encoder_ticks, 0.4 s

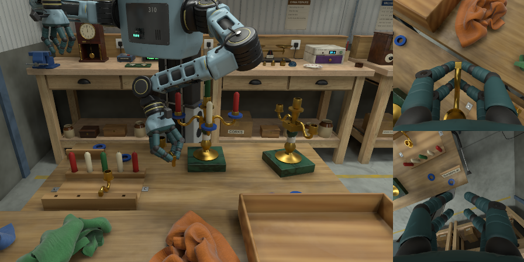R joints 93 70 -69 134 -73 106 -32, 332 -229 423, 0 0 -100, 15 -99 0, 19, tips 18 -18 131, 19 18 131, -19 18 131, -19 -17 131. L joints 70 51 -106 117 -141 97 48, 417 293 167, 26 54 -80, 89 -45 -2, 5, tips 18 10 129, 19 -11 130, -19 -6 130, -19 3 127. Torso joints 809. Base. Camera 1000 696 574, -80 -44 -42, -48 88 1
3103,2843,1257,3568,1220,3251,1679,19,18,-18,131,19,18,131,-19,18,131,-19,-17,131,2845,2631,846,3378,439,3151,2597,5,18,10,129,19,-11,130,-19,-6,130,-19,3,127,809,0,0,2048

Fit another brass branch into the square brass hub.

3102,2843,1257,3569,1218,3250,1679,19,18,-18,131,19,18,131,-19,18,131,-19,-17,131,2808,2803,884,3394,557,3220,2774,0,18,-15,113,19,27,101,-19,30,100,-19,-27,104,810,0,0,2048
